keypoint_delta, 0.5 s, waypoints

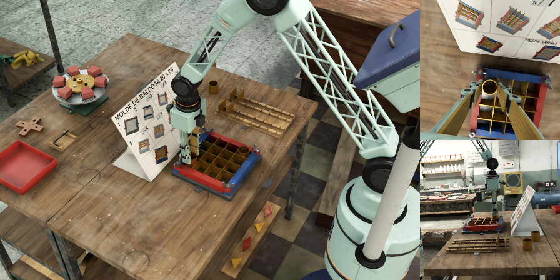R -79 1303 1330, 1 100 0, 52 0 86, 44. Base. Camera 1403, 0 68 73, 100 0 0

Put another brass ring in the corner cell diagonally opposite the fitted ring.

R499517500505500509495500491 B500500500
